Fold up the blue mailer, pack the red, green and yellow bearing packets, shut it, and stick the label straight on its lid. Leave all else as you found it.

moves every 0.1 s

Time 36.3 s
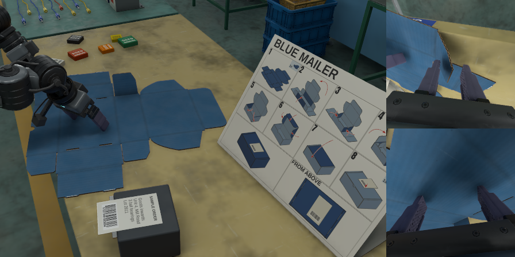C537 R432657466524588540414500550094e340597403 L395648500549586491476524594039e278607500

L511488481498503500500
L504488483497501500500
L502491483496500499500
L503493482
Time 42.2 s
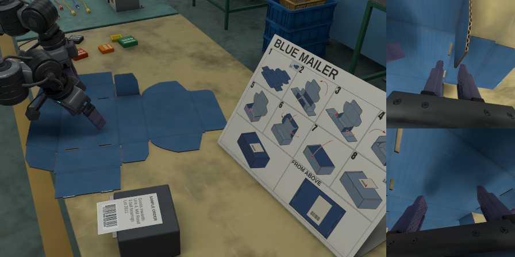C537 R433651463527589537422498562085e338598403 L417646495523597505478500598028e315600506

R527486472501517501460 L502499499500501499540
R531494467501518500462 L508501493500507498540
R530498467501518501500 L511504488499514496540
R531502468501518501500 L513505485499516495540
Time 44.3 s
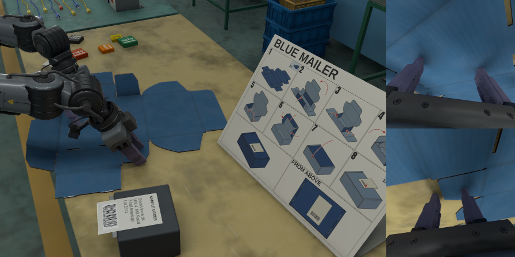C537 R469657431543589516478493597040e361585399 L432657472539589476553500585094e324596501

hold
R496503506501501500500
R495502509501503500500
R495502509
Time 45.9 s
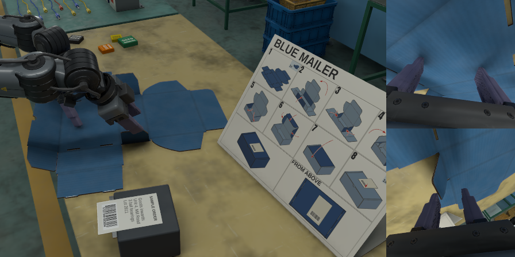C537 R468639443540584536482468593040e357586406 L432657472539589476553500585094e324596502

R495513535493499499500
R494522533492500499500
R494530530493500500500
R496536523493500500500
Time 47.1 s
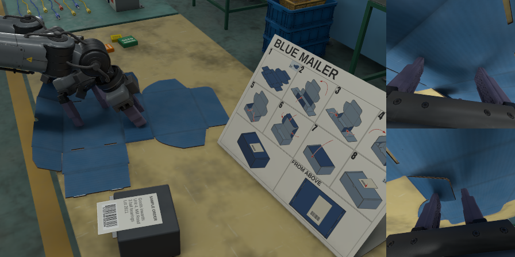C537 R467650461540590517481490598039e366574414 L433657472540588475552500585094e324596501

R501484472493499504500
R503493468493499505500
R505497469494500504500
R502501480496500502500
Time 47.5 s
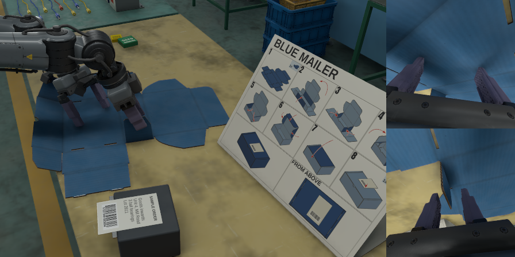C537 R469644448534594508481499598039e368575409 L433657472540588475552500585094e324596501

hold
hold
R498501500500501500461
hold
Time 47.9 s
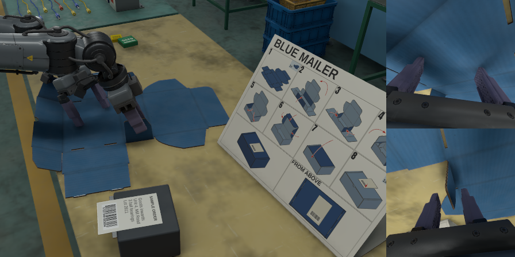C537 R469645446534594507481500598039e368575408 L433657472540588475552500585094e324596501

hold
hold
hold
hold
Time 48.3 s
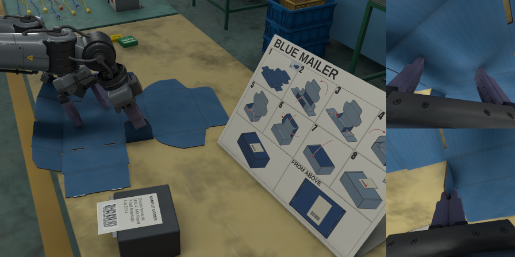C537 R469645447534594507480500598004e368575409 L433657472540588475553500585094e324596501

hold
hold
R500501496499502500511
hold
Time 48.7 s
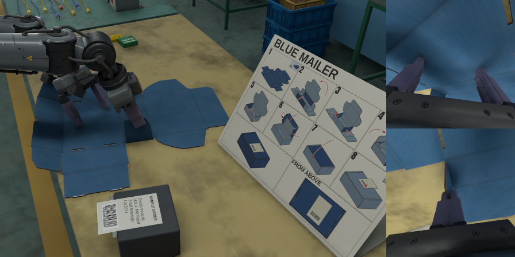C537 R468645447533594508479499598003e368575408 L433657472540588475553500585094e324596501

hold
hold
hold
hold
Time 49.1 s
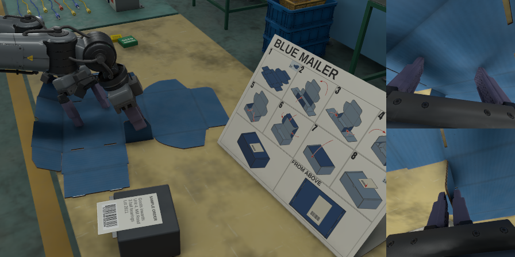C537 R469645446533594507480500598014e368575408 L433657472540588475553500585094e324596501

hold
hold
R501502502500498500500
R506502506500496500500
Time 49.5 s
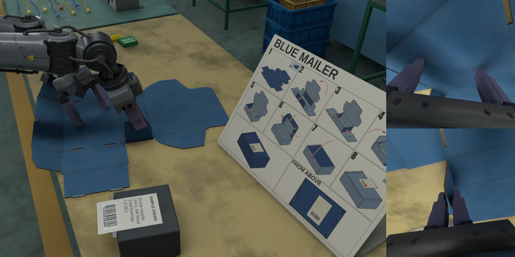C537 R469645446534594507480500598014e369573409 L433657472540588475553500585094e324596502

R507500507500496500500
hold
hold
hold
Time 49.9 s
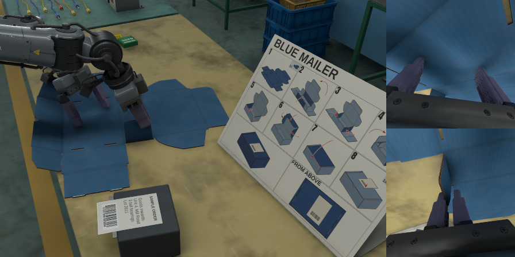C537 R472645448533594508476500597014e373568410 L433657472540588475553500585094e324596501

R498501500500500500486
hold
hold
hold
hold
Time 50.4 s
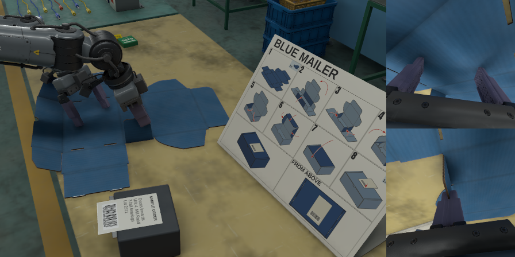C537 R472645448533594508476500597002e373568410 L433657472540588475553500585094e324596501

hold
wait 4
R497502498
hold
hold
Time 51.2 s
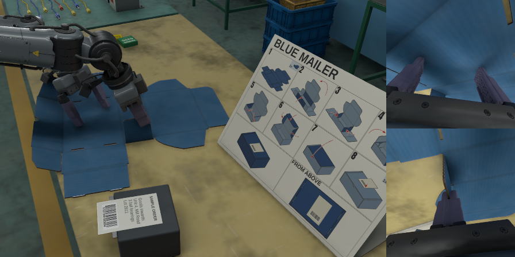C537 R472645448534594509476500597002e372569410 L433657472540588475553500585094e324596501

R490498497499500501504
R484493495500500500500
R479492495501500494500
R478492495503499489500
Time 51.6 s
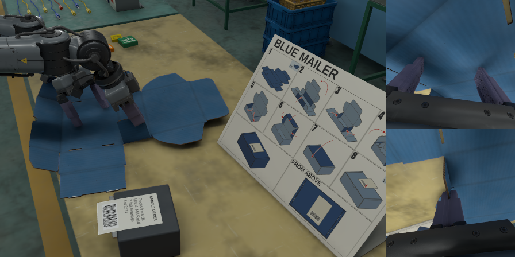C537 R467642447540591509477500597003e362582406 L432657472539588475554500584094e324596501

R476494495504499487504
R475498495503499487500
R473503496502499488500
R472507495502499489500
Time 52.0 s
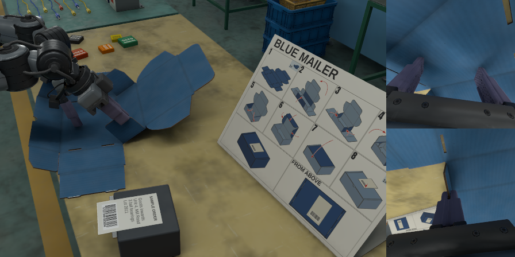C537 R459640445560579514477500597003e344597397 L432657472539589475555500584094e324596501

R471512495502499492500
R470517494501498496500
R471524495499498499500
R474529495499499502500
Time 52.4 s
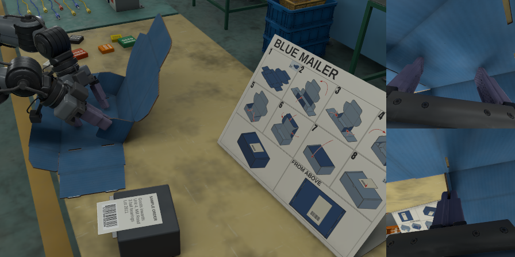C537 R449642442570570517477499597003e331603390 L432657472539589475555500584094e324596501

R482524497
R490517499
hold
hold
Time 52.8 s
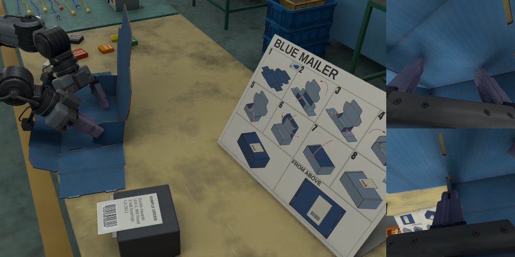C537 R444647441569570517476500597003e327604388 L432657472539589475555500584094e324596501

hold
R497510500
R495511500 L496508502501497501500
L496497501501491501500
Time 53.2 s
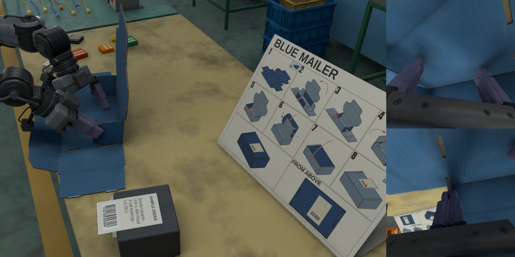C537 R444647441569570517476500597003e327604388 L432657472539589475554500584094e324596501

L497483500500484500494
L499470500500482499500
L498468504500483499500
L495472511500483499500
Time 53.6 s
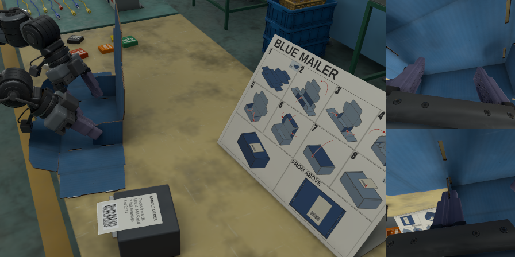C537 R443648441569571517476500597003e327604388 L431646472545588485532500595088e319598500

L493477518500483499494
L492482524500483499500
L490488527500484499494
L488494529500484499500
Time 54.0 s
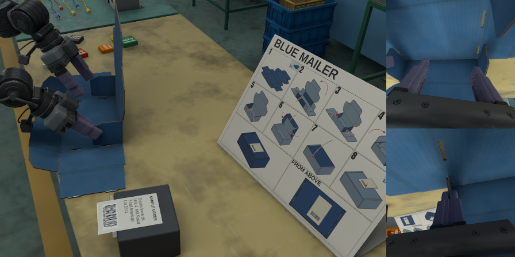C537 R443648441569571517476500597003e327604388 L428637482548588497506500600076e314601506

L487500530500483499494
L487504530500483499500
L488506527500485499494
L492504516500491499500
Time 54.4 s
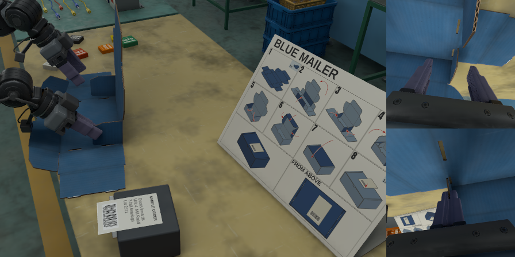C537 R443648441569571517476500597003e327604388 L422638495549587509481500598064e309602514

L497502505500497500494
hold
L500500500501500500494
hold
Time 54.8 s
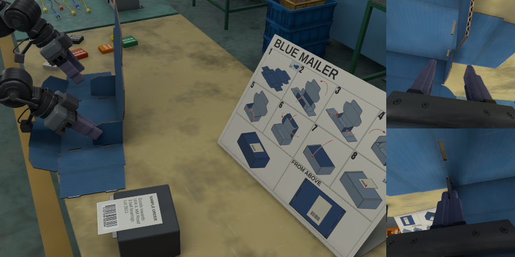C537 R443648441569571517476500597003e327604388 L422639496549587511478500598052e309601516

L500500501500500500494
hold
L499501500500501500494
hold
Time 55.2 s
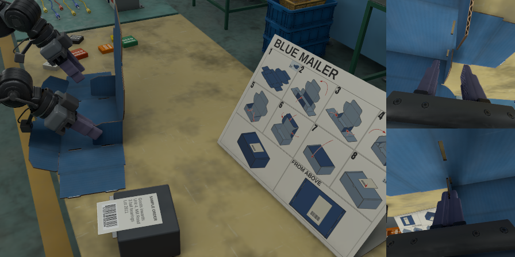C537 R443648441569571517476500597003e327604388 L422639496549587511478500598040e308602516

L499500500500500500494
L497502500
L484516497
L472530494
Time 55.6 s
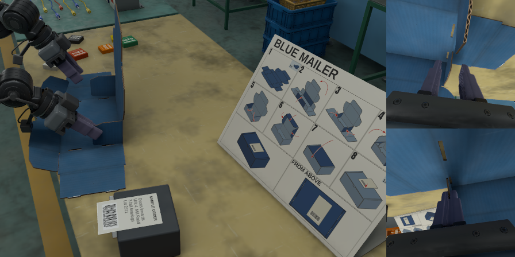C537 R444648441569571517476500597003e327604388 L419641495549586511478500598034e306602517

R498507500 L473536494
L485533497
L508522502500500499500
L529512506500500498500
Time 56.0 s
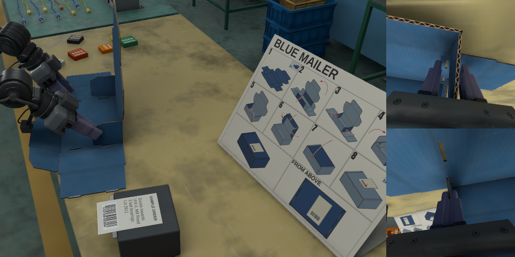C537 R443648441569570517476500597003e327604388 L414654494550586511478500598034e301603518

L539509509501500497500
L539516510502499495500
L532521509502499495500
L521521507502500496500
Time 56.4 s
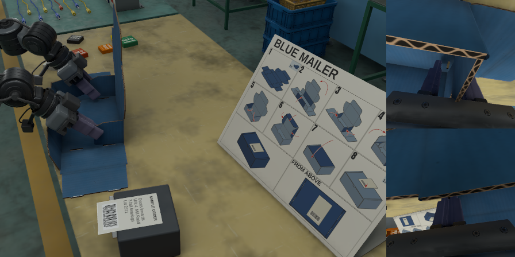C537 R444648442568571517476500597003e327604388 L432655498553584512478500597034e315600513

L508516503
hold
hold
R496506499499500502490 L496510500501500498466
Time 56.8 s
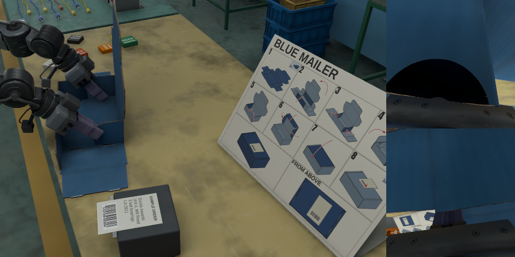C537 R444648441569571517476500597003e327604388 L435656499554583512478500598034e318598513

hold
hold
hold
hold
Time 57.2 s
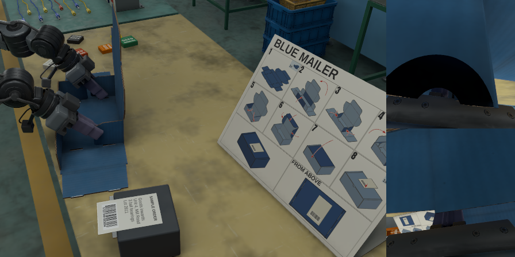C537 R444648442569571517476500597002e327604388 L435656499555583512478500598008e318598513

hold
hold
hold
R497505499499500502517
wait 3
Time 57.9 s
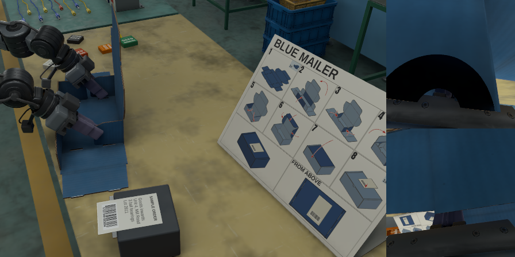C537 R444649441569571517476500597010e327604388 L435656499555583512478500598007e318598513

hold
hold
R497499499500500501500
R492489497500500502500
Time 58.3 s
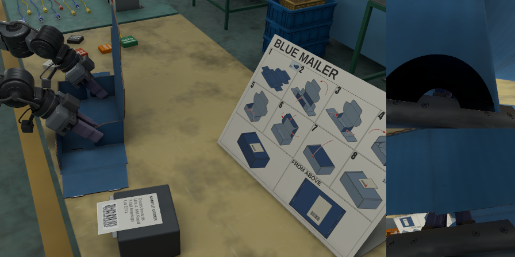C537 R443648441567572517476500597019e327604388 L435656499555583512478500598007e318598513

R488478496500500503500
R486474496499500502500
R485474494499500503481
R478483486498500507500
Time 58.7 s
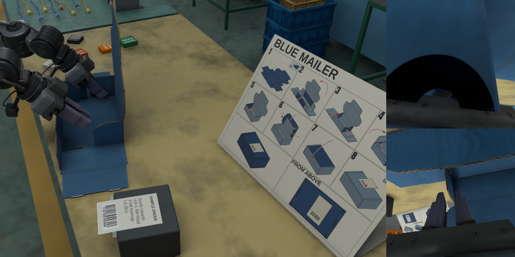C537 R437637439564575516476500597019e325605386 L435656499555583512478500598007e318598513

R471492476497501510500
R467496472497500512500
R467497473497500513500
R468502473497500513500
